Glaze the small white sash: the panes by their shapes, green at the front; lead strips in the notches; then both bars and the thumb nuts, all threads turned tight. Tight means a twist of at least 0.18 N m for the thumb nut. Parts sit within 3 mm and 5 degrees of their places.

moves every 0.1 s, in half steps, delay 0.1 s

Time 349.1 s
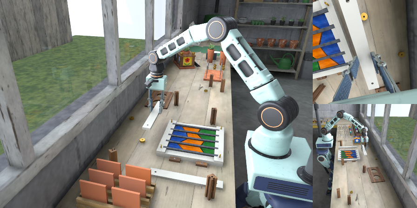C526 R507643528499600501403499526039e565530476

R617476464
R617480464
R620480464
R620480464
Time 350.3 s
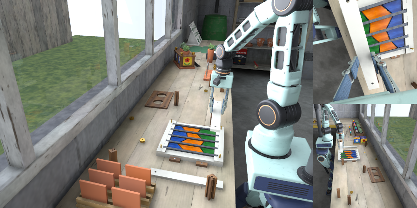C526 R578632506499600500403499526039e604507442

R521500496
hold
hold
hold
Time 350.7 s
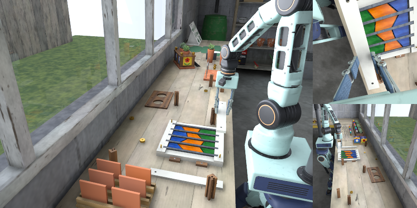C526 R581632506500600500403500526039e605507441

hold
hold
B500502500
B500505500
B500507500
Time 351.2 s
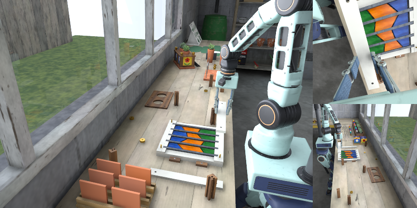C526 R581632505500600500403500526039e604507440

B499507500
B499505500
hold
hold
